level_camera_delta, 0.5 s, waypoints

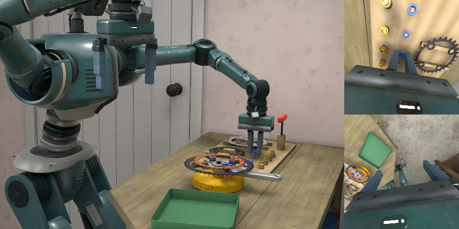R -91 133 996, 0 100 1, -74 0 -67, 110. L 284 446 1615, 0 100 0, -90 0 43, 18. Base. Camera 1339, 0 20 98, 100 -1 0

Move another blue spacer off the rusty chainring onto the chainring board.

L500512501500500500495 B500500500
